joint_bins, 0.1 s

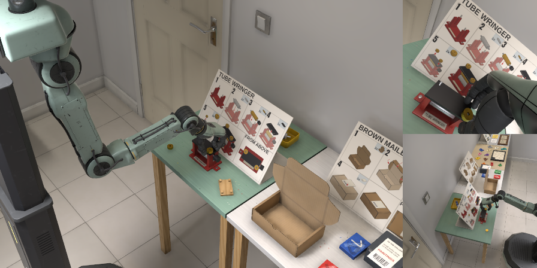R joints 7 3 100 5 -66 -9, 599 -29 104, 0 0 -100, 100 2 0, 39, tips 19 27 149, 31 85 150, 8 85 149, -13 49 80. Torso joints 784. Base. Camera -308 -1191 1479, 45 60 -66, 80 -60 0

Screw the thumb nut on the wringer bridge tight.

134 132 124 145 122 98 86 128 128 128 128 128 128 128 128 128 128 128 128 128 128 128 128
